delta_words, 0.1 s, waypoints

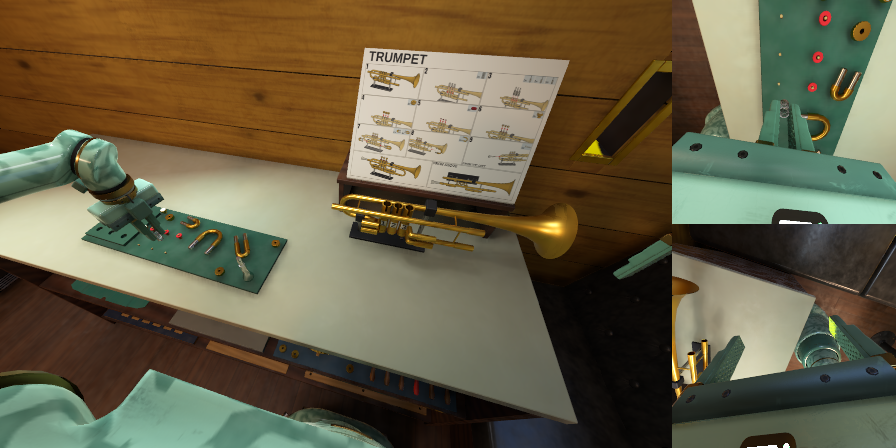R 423 285 110, 0 100 -1, 26 -1 -97, 110. L -442 436 364, 0 100 0, 45 0 89, 12. Base. Head 15 48. Camera 525, 0 74 67, 100 0 0

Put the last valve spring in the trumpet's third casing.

R right 0 tipaway 0 L right 36 up 7 away 1 tipaway 0 close 3 B500500500 E499500
